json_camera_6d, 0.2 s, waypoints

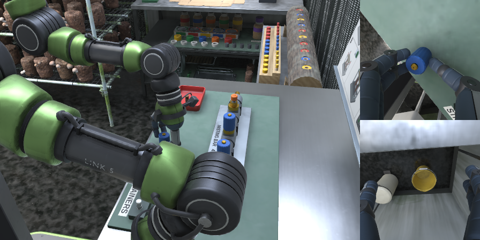R -21 261 548, 4 81 58, 98 9 -19, 126, tips 0 -75 146, 12 74 147, -12 74 147. L -41 49 927, -15 60 78, 51 73 -47, 27, tips 0 22 146, 12 -22 147, -12 -22 147. Base. Camera 617, -4 -81 -58
{"right": {"position": [-0.021, 0.261, 0.548], "rotation": [0.211, -0.575, 0.790, 0.977, 0.093, -0.194], "gripper": 0.126, "thumb": [0.000, -0.075, 0.146], "index": [0.012, 0.074, 0.147], "middle": [-0.012, 0.074, 0.147]}, "left": {"position": [-0.041, 0.049, 0.927], "rotation": [0.851, -0.328, 0.411, 0.505, 0.727, -0.465], "gripper": 0.027, "thumb": [0.000, 0.022, 0.146], "index": [0.012, -0.022, 0.147], "middle": [-0.012, -0.022, 0.147]}, "base": [0.000, 0.000, 0.000]}

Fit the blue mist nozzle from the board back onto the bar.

{"right": {"position": [-0.021, 0.261, 0.548], "rotation": [0.211, -0.575, 0.791, 0.977, 0.092, -0.194], "gripper": 0.126, "thumb": [0.000, -0.075, 0.146], "index": [0.012, 0.074, 0.147], "middle": [-0.012, 0.074, 0.147]}, "left": {"position": [-0.041, 0.049, 0.927], "rotation": [0.851, -0.328, 0.410, 0.505, 0.726, -0.466], "gripper": 0.010, "thumb": [0.000, 0.019, 0.146], "index": [0.012, -0.019, 0.147], "middle": [-0.012, -0.019, 0.146]}, "base": [0.000, 0.000, 0.000]}
